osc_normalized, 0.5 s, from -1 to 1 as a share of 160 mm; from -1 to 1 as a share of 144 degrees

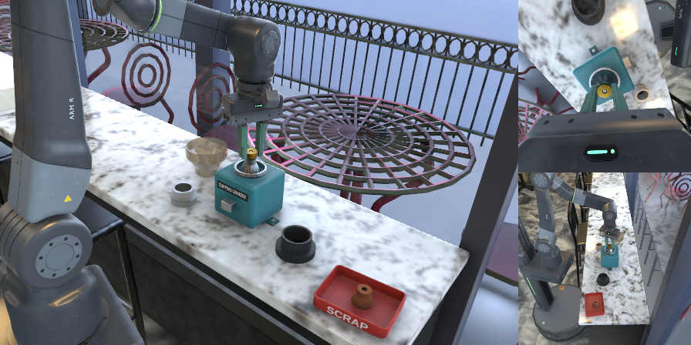R 479 31 147, 0 0 -100, -99 15 0, 26. Camera -8 -663 574, 52 70 -49, 82 -57 4

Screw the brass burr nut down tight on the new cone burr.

[0.000, 0.000, 0.000, 0.000, 0.000, -0.053, 0.26]
